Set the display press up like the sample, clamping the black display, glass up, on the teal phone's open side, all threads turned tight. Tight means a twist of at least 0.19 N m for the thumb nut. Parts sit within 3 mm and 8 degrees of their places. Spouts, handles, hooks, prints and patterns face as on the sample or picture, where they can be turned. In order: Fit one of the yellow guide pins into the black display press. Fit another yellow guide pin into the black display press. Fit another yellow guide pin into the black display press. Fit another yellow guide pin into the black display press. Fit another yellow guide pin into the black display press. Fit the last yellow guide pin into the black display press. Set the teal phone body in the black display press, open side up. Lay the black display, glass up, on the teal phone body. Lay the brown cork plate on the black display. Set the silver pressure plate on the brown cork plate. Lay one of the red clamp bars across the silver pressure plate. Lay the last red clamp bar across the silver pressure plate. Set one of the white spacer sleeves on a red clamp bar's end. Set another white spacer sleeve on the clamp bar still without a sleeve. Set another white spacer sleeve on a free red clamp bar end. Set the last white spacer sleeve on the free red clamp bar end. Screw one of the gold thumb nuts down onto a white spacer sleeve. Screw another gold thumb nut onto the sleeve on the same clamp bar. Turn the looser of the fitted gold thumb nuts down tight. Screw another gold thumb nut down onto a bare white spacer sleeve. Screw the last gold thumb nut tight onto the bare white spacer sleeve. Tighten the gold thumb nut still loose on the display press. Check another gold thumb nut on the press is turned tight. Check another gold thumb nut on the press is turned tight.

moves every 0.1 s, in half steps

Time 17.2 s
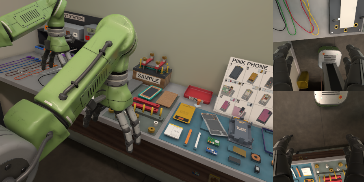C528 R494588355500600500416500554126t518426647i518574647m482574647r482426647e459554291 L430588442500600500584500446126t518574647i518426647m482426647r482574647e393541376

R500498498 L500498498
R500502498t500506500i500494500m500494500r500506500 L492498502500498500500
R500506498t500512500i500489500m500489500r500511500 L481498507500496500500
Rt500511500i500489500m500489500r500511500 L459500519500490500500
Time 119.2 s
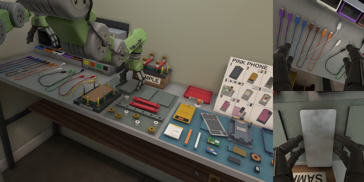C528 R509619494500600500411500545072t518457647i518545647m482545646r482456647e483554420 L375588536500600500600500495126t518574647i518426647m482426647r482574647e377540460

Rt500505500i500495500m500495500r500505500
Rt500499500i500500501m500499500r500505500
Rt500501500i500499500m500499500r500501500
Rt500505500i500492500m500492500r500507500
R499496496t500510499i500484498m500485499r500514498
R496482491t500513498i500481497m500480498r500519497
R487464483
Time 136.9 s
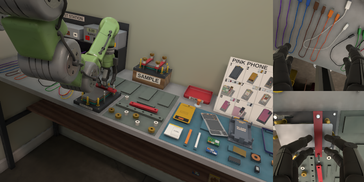C528 R478606462500600500542500591027t518478647i518522646m482522646r482479646e464566390 L369588517500600500600500495126t518574647i518426647m482426647r482574647e371540441

R572492465500498500500t500499500r500499500
R589496459500496500500
R596498455m500501500
R596498455500496500500
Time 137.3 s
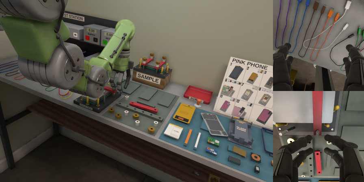C528 R497605454500600500540500592028t518478647i518522646m482522646r482478646e471567386 L369588517500600500600500495126t518574647i518426647m482426647r482574647e371540441

R596498455
R596500455500496498500
R596500455
R594502456500498500500
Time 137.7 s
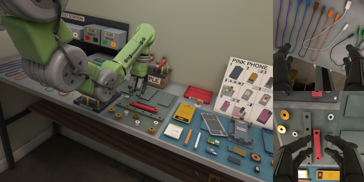C528 R517606446500600500538500593028t518478647i518522646m482522646r482478646e479567382 L369588517500600500600500495126t518574647i518426647m482426647r482574647e371540441

R590516457500498500500e538490486
R583530461500496498500
R559536471
R536532481
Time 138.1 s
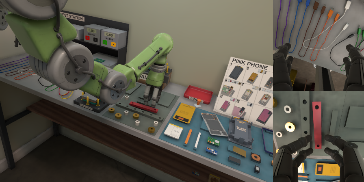C528 R532612439500600500536501593028t518478647i518522646m482523646r482478646e486566379 L369588517500600500600500495126t518574647i518426647m482426647r482574647e371540441

R516516490
R505506495
hold
hold
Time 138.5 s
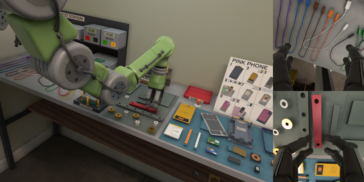C528 R533613438500600500536500593028t518478647i518522646m482523646r482478646e487566378 L369588517500600500600500495126t518574647i518426647m482426647r482574647e371540441

hold
hold
R500504498t500502500i500498500m500498500r500502500
R500508498t500507498i500491497m500491497r500509497
R500510498t500502500i500498500m500498500r500502500
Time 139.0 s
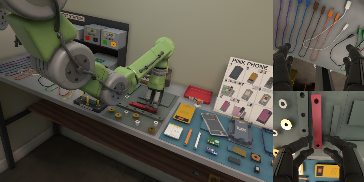C528 R533615438500600500536500593020t518482646i518518645m482518645r482482645e487567378 L369588517500600500600500495126t518574647i518426647m482426647r482574647e371540441

R500510498t500507498i500490497m500490497r500510497
R499514496t500497501i500503502m500503502r500497502
R500516498
R500514498t500496501r500494502
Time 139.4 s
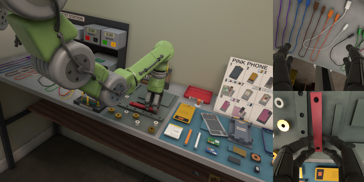C528 R533618438500600499536500593022t518480646i518518646m482519646r482482646e486568378 L369588517500600500600500495126t518574647i518426647m482426647r482574647e371540441

R500508498
Rm500501500
Ri500501500
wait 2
R501500496t500504500i500494500m500495500r500505500
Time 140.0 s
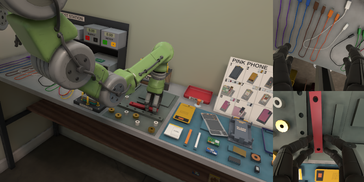C528 R533619438500600500536500593024t518480646i518520647m482520647r482480647e486568378 L369588517500600500600500495126t518574647i518426647m482426647r482574647e371540441

R500500494i500494500
Rt500504500m500495500r500505500
Rt500501500i500498499m500498499r500502499
Rt500504498i500492497m500493497r500507497
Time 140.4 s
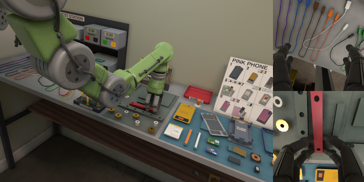C528 R533619438500600500536500593019t518482647i518517647m482518647r482482647e486568378 L369588517500600500600500495126t518574647i518426647m482426647r482574647e371540441

R500498498t500508497i500486495m500487495r500513495
R498484499t500511496i500484493m500485494r500516494
R493464498
R477434500i500485494
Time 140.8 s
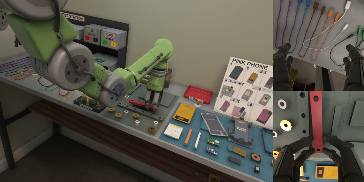C528 R532614438500600500536500593017t518483646i518516646m482516646r482484646e486568378 L369588517500600500600500495126t518574647i518426647m482426647r482574647e371540441

R456416499500502502500
R429416504500504502500
R406432505500504500500
R394460506500506500500
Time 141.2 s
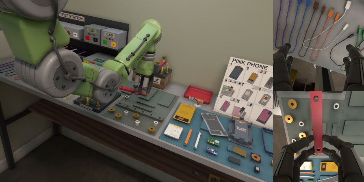C528 R517599439501600501538499592017t518483646i518516646m482516646r482484646e480565377 L369588517500600500600500495126t518574647i518426647m482426647r482574647e371540441

R392482505499506502500
R392496505499506502500
R394498504499506502500
R394500504499506502500
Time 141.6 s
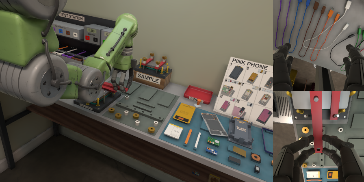C528 R494598440500600500543500590017t518483646i518516646m482516646r482484646e469563373 L369588517500600500600500495126t518574647i518426647m482426647r482574647e371540441

R396500504500506502500
R408500505
R428500502500504502500
R457504501
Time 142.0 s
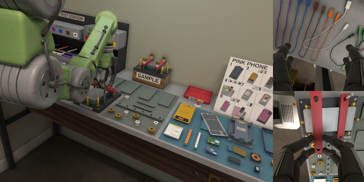C528 R476598441500600500546500589017t518483646i518516646m482516646r482484646e462564371 L369588517500600500600500495126t518574647i518426647m482426647r482574647e371540441

R481508499
R496506499
hold
hold
hold
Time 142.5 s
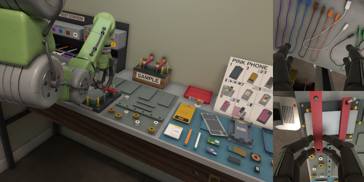C528 R475599442500600500546500589017t518483646i518516646m482516646r482484646e462565371 L369588517500600500600500495126t518574647i518426647m482426647r482574647e371540441

R501502498500498500500t500512495i500483493m500483494r500517493
R501506498t500515493i500479490m500479491r500522490
R501508498t500516493i500478490
R501510498m500479491e500502500
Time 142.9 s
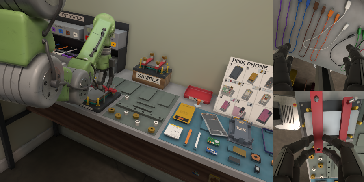C528 R475601442500600500545500589016t518484646i518516646m482516646r482484646e462565371 L369588517500600500600500495126t518574647i518426647m482426647r482574647e371540441

R501516498i500477490e500504498
R500522498e499506496
R499526496e499510496
R500524498e499508494
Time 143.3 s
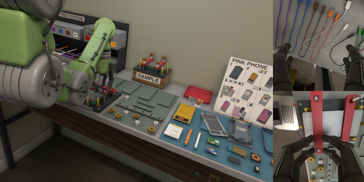C528 R475605442500600500545500589016t518484646i518515646m482516646r482484646e461567370 L369588517500600500600500495126t518574647i518426647m482426647r482574647e371540441

R501524498e499510494
R501524498
R501518496
R501506498
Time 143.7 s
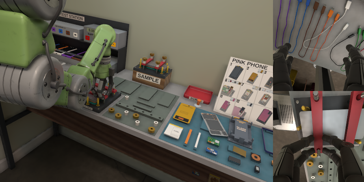C528 R475610442500600500545500589016t518484646i518516646m482516646r482484646e461569369 L369588517500600500600500495126t518574647i518426647m482426647r482574647e371540441

R499502496
hold
hold
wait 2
R501498498t500512496i500483493m500483494r500517494
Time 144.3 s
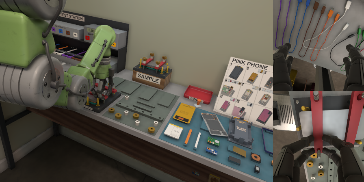C528 R475610442500600500545500589016t518484646i518515646m482516646r482484646e461569369 L369588517500600500600500495126t518574647i518426647m482426647r482574647e371540441

Rt500504499i500494498m500494498r500506498
Rt500499500i500501500m500501500r500499500
Rm500501500r500499500
Rt500499500i500502500m500502500r500499500
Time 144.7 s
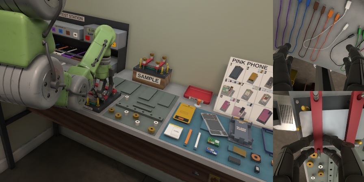C528 R475610442500600500545500589019t518482646i518517647m482518647r482482647e461569369 L369588517500600500600500495126t518574647i518426647m482426647r482574647e371540441

R500494498t500498500i500502500m500502500r500498500
R500482498t500497500i500503500m500503500r500497500
R501466498
R504450499i500503500m500502500
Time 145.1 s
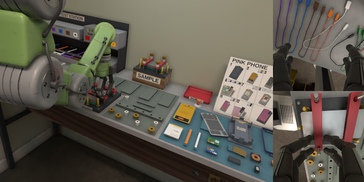C528 R475607442500600500545500589025t518479647i518520647m482520647r482480647e461567369 L369588517500600500600500495126t518574647i518426647m482426647r482574647e371540441

R511442501m500502500r500498500
R530456513i500502500
R554478526t500499500
R576492539
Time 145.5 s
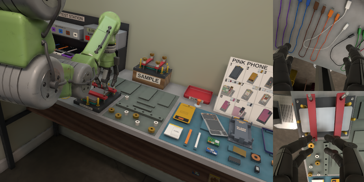C528 R481598445500600500545500589028t518478646i518522647m482522647r482478647e464561374 L369588517500600500600500495126t518574647i518426647m482426647r482574647e371540441

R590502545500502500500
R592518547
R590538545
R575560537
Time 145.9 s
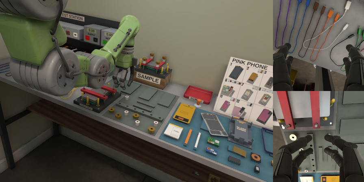C528 R500602455499600499546502589029t518478647i518522647m482522647r482478647e474559386 L369588517500600500600500495126t518574647i518426647m482426647r482574647e371540441

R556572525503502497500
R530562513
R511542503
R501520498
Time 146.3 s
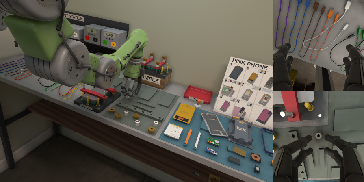C528 R508615459500600499546501589029t518478647i518522647m482522647r482478647e477561389 L369588517500600500600500495126t518574647i518426647m482426647r482574647e371540441

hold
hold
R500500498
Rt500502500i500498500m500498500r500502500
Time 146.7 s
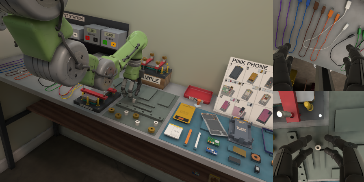C528 R507616459500600500546500589029t518478647i518522647m482522647r482478647e477562388 L369588517500600500600500495126t518574647i518426647m482426647r482574647e371540441

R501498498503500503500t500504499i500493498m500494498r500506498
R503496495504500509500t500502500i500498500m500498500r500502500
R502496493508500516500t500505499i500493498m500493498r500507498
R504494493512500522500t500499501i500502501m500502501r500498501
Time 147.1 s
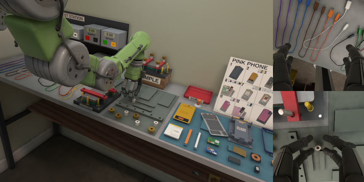C528 R507615459494600503546500589021t518481646i518518646m482518646r482481646e479562388 L369588517500600500600500495126t518574647i518426647m482426647r482574647e371540441

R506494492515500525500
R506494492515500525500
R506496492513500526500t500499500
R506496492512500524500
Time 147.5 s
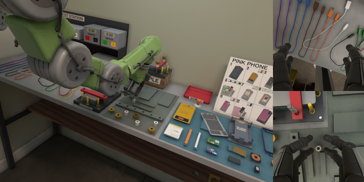C528 R508614458477596512546500589024t518480647i518520647m482520647r482480647e483563385 L369588517500600500600500495126t518574647i518426647m482426647r482574647e371540441

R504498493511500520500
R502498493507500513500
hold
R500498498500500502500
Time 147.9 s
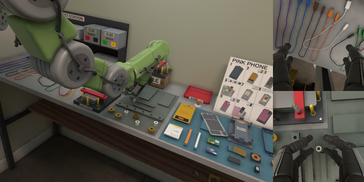C528 R509614458467593517546500589024t518480647i518520647m482520647r482480647e486563383 L369588517500600500600500495126t518574647i518426647m482426647r482574647e371540441

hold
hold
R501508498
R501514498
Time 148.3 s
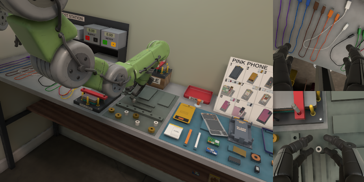C528 R509615458467593517546500589024t518480647i518520647m482520647r482480647e486563383 L369588517500600500600500495126t518574647i518426647m482426647r482574647e371540441

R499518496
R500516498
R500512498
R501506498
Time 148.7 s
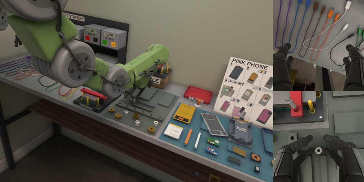C528 R509618458467593517546500589024t518480647i518520647m482520647r482480647e486563383 L369588517500600500600500495126t518574647i518426647m482426647r482574647e371540441

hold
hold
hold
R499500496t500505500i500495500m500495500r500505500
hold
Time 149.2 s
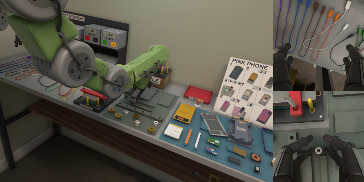C528 R509619458467593517546500589020t518482647i518518647m482519647r482481647e486564383 L369588517500600500600500495126t518574647i518426647m482426647r482574647e371540441

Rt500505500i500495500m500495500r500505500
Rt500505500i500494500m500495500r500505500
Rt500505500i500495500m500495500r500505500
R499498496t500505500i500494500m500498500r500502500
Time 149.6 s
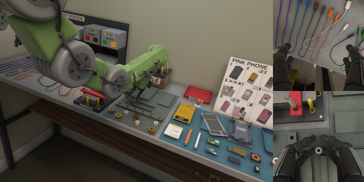C528 R509619458467593517546500589008t518488647i518512647m482515647r482485647e486564383 L369588517500600500600500495126t518574647i518426647m482426647r482574647e371540441

R493486498t500505500i500494500m500500499r500500499
R483466498t500505500i500494500m500500499r500500499
R467434500502498500500t500505500i500495500
R452416500t500501499i500497498m500496499r500504499
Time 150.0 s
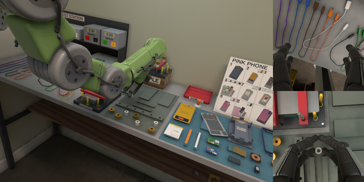C528 R504610458467593518546499589000t518493647i518507647m482516647r482484647e484564382 L369588517500600500600500495126t518574647i518426647m482426647r482574647e371540441

R437412504500496500500t500504497i500493496m500491497r500509497
R429424504t500503498i500494497m500492498r500508498
R429450504499496502500t500502499i500496498m500495498r500506498
R436476502
